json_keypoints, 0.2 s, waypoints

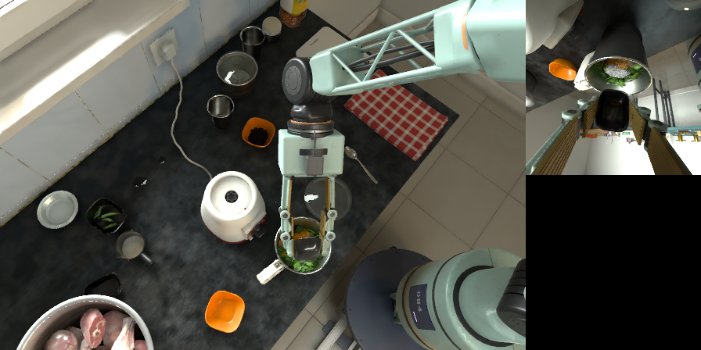R 525 -134 196, -1 79 -62, -100 -1 0, 58. Base. Camera 653 7 966, -5 -36 -93, -100 3 4
{"arm": {"points": [526.2, -228.1, 270.5, 564.1, -133.5, 196.0, 485.8, -134.2, 196.4]}, "base": [0.0, 0.0, 0.000]}

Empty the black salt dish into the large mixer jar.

{"arm": {"points": [525.7, -196.9, 293.5, 561.5, -123.6, 198.1, 488.2, -124.2, 198.4]}, "base": [-0.1, 0.0, 0.000]}
